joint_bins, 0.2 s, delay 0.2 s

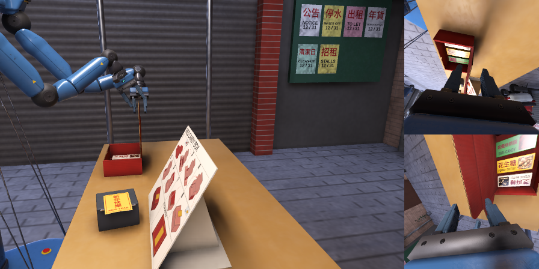R joints -35 30 93 -17 -97 -61, 599 72 301, 50 0 -87, -87 0 -50, 61. L joints 11 32 75 34 -110 -90, 609 196 231, 0 -53 -85, 100 0 0, 44. Torso joints 766. Base. Camera 637 -1332 502, 19 95 -26, 98 -19 1

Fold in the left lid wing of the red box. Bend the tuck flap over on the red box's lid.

128 125 125 128 134 130 165 125 126 122 127 136 126 119 128 128 128 128
